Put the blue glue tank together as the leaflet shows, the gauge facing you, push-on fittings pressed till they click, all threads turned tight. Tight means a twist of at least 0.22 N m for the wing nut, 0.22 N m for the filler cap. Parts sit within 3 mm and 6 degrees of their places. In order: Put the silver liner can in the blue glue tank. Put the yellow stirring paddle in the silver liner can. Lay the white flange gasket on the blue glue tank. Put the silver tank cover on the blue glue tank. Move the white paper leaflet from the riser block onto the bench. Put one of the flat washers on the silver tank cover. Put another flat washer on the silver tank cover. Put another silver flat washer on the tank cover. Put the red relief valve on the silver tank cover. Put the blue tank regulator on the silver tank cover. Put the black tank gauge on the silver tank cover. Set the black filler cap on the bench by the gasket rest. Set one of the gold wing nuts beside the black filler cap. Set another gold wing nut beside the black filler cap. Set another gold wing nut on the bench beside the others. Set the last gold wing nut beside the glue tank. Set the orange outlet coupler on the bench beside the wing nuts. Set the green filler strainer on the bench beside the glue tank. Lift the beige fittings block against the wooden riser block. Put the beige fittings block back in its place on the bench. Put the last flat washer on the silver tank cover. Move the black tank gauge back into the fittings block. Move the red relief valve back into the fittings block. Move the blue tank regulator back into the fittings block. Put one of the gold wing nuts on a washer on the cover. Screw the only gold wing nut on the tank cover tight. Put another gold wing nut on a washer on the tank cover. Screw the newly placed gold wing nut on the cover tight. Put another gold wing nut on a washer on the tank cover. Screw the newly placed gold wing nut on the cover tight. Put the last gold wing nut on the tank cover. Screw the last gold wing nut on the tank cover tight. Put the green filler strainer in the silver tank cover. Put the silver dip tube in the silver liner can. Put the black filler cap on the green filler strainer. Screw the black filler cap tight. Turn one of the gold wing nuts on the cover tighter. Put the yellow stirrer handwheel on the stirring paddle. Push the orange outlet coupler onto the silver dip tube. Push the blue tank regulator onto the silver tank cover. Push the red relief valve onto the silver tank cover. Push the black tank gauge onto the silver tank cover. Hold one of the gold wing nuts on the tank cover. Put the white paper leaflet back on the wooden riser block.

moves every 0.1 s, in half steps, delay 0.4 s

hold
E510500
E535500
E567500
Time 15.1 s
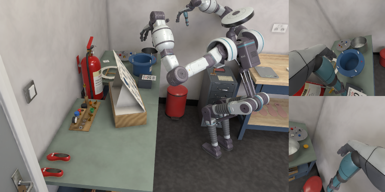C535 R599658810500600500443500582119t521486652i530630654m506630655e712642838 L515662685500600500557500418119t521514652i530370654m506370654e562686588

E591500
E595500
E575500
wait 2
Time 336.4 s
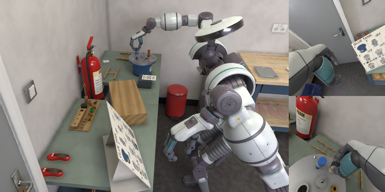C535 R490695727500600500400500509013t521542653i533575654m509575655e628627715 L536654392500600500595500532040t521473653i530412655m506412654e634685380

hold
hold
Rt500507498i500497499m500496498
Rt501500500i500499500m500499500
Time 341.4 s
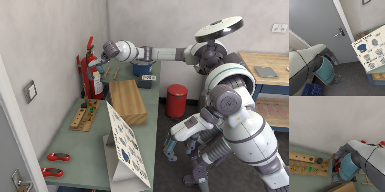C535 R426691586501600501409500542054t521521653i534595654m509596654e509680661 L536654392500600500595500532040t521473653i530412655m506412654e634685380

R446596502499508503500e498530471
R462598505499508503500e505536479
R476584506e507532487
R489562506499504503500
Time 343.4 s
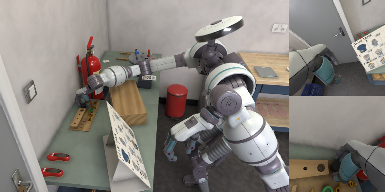C535 R399743580500600500418500557054t521521653i534595654m509596654e507699643 L536654392500600500595500532040t521473653i530412655m506412654e634685380

Rt500503500i500496500m500496500
Rt500503500i500496500m500496500
Rt500503500i500496500m500496500
Rt500498500i500501500m500496500
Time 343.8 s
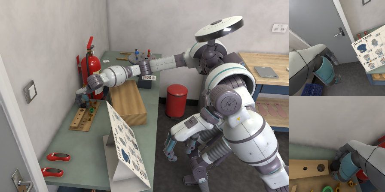C535 R399743580500600500418500557045t521526653i534590654m509592654e507699643 L536654392500600500595500532040t521473653i530412655m506412654e634685380

Rm500496500
Rt500503500i500498500m501500500
Rt501509498i500495499m500500499
Rt500509499i500496500
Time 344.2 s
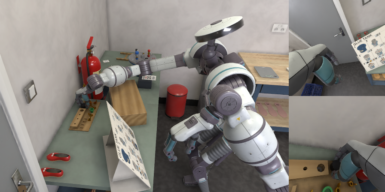C535 R399742580500600500418500557039t521528653i534587655m509587654e507699643 L536654392500600500595500532040t521473653i530412655m506412654e634685380

Rt500506499
Ri499497499m500497499
Rt501506499i499496499
hold
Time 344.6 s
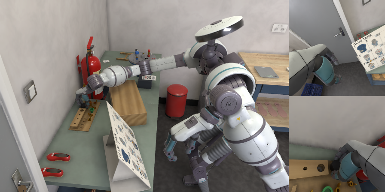C535 R399742580500600500418500557038t522528653i534586655m509586654e507699643 L536654392500600500595500532040t521473653i530412655m506412654e634685380

R500494500t501507499i500496499
R500470500e494480506
R501440502500498500500
R507410501
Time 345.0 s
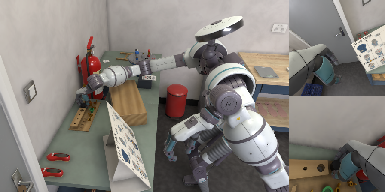C535 R399742580500600500418500557037t521529653i534586655m509586654e507699643 L536654392500600500595500532040t521473653i530412655m506412654e634685380

R516396500
R527386503500496500500t501508499i499495500m500497500e489452522
R537390505501494497500t501509498i499495499m500496499
R550394507501494497500t501510498i499494499
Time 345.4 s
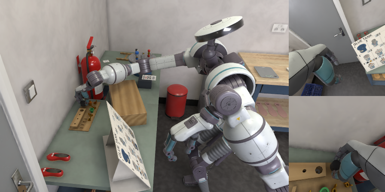C535 R399737580499600500418499557037t521529653i534586654m509586654e506695644 L535654392500600500595500532040t521473653i530412655m506412654e634685380

R560398510499496498500
R569406514499494498500e511468540
R574410519501492497500e513466545
R582420524501492497500e519466551
